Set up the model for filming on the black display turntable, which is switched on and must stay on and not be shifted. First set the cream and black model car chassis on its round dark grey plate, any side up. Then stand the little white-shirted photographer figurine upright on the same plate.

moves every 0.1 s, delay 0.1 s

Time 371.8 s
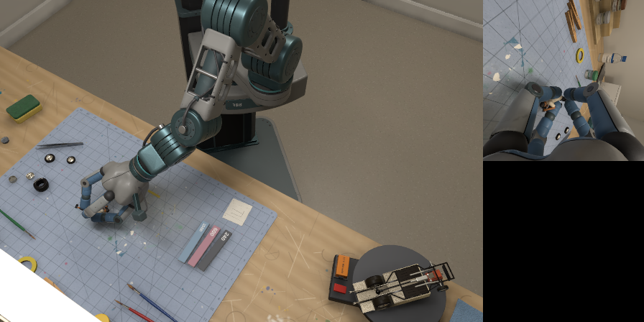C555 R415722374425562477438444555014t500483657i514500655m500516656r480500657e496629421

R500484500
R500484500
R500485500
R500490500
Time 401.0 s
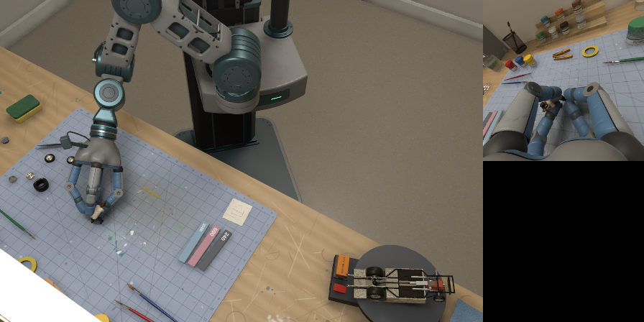C555 R413727377485550415476582552014t500482657i514500655m500516656r480500657e448636448

hold
hold
hold
hold
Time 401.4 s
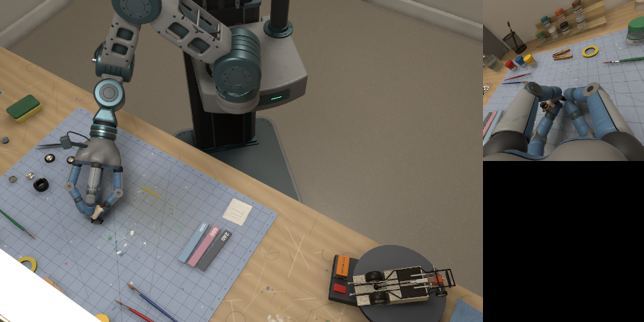C555 R413727377485550415476582552014t500482657i514500655m500516656r480500657e448636448

hold
hold
hold
hold
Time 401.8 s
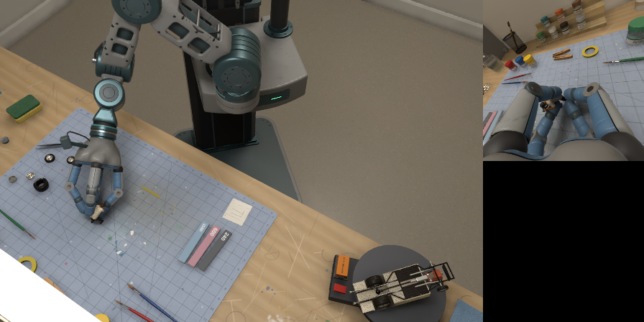C555 R413727377485550415476582552014t500482657i514500655m500516656r480500657e448636448

hold
hold
hold
hold
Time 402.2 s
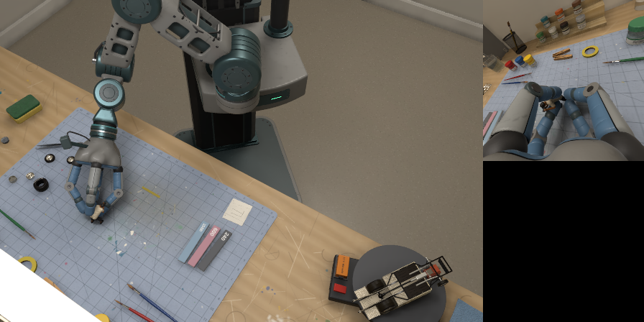C555 R413727377485550415476582552014t500482657i514500655m500516656r480500657e448636448

hold
hold
hold
hold
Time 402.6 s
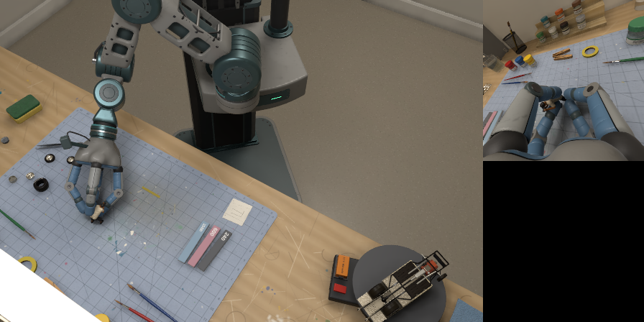C555 R413727377485550415476582552014t500482657i514500655m500516656r480500657e448636448

hold
R500501500
R500502500
R500502500
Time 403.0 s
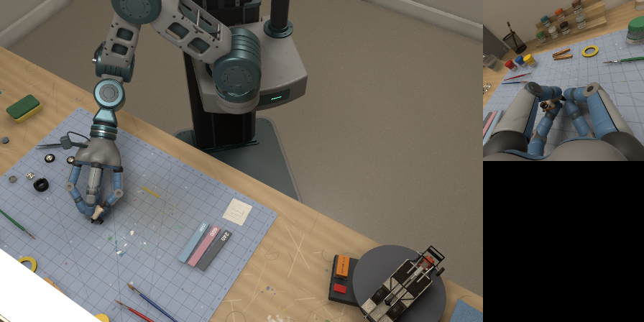C555 R413727377485550415476582552014t500482657i514500655m500516656r480500657e448637448

R500502500
hold
hold
hold
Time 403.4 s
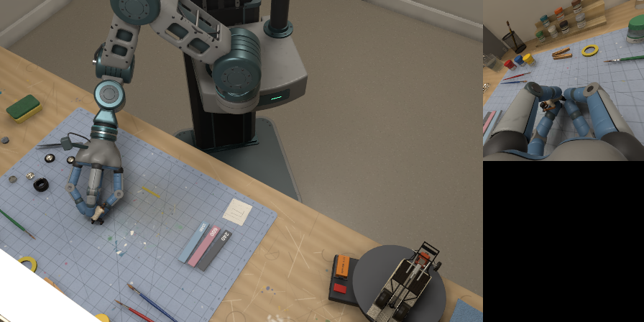C555 R413728377485550415476582552014t500482657i514500655m500516656r480500657e448637448

hold
hold
hold
R500501500
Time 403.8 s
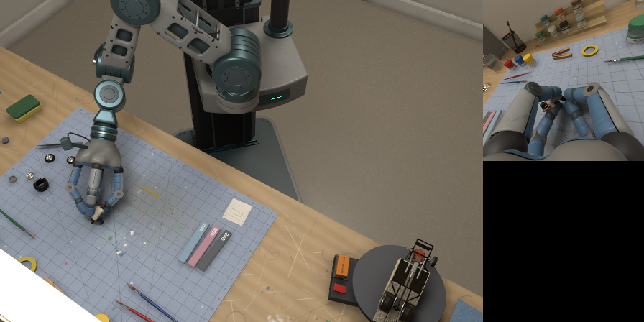C555 R413728377485550415476582552014t500482657i514500655m500516656r480500657e448637448

hold
R499500500
hold
hold
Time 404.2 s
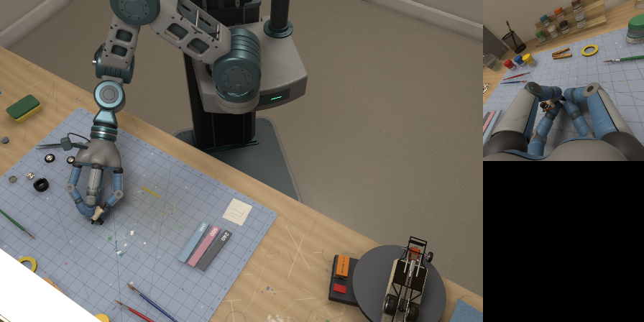C555 R413728377485550415476582552014t500482657i514500655m500516656r480500657e448637448

hold
hold
hold
Rt500501500r503500499
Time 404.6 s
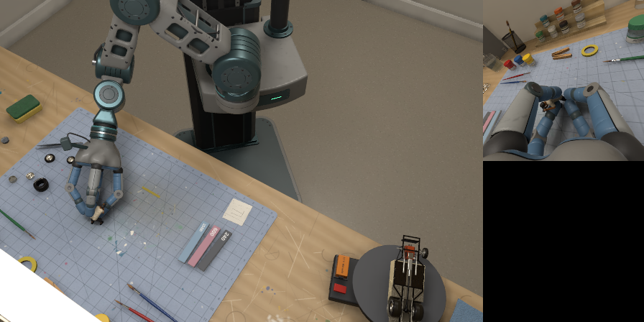C555 R413728377485550415476582552014t500482657i514500655m500516656r480500657e448637448

Rt500501500r501500500
R500500501t500499500i501500500r499500500
hold
hold
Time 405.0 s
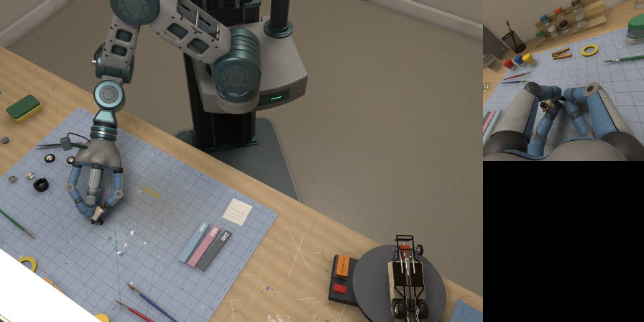C555 R413728377485550415476582552016t500481658i514500655m500516656r479500658e448637448

R499500500
hold
Rt500501500
Rr501500499
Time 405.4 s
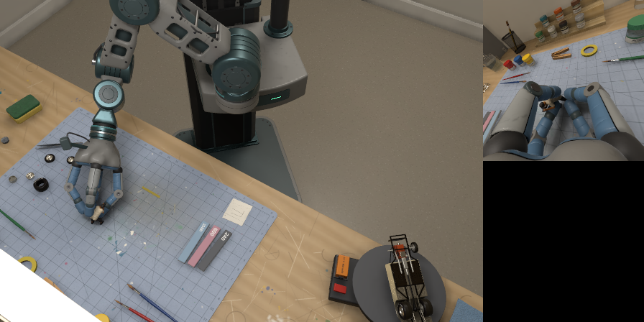C555 R413728377485550415476582552016t500481658i515500655m500516656r479500658e447637448

Rt500501499
Rt500501499r502500499
Rt500501499
Rr502500500
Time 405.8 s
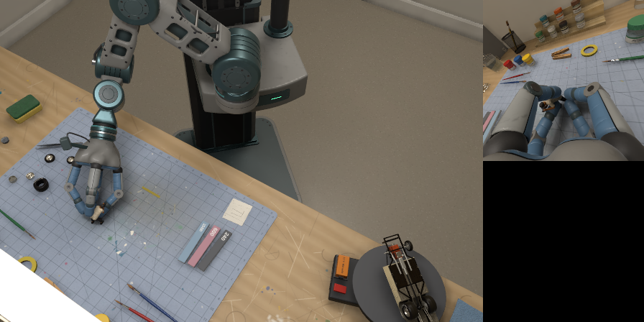C555 R413728377485550415476582552015t500481657i515500655m500516656r479500657e447637448

hold
Rt500501500
hold
hold
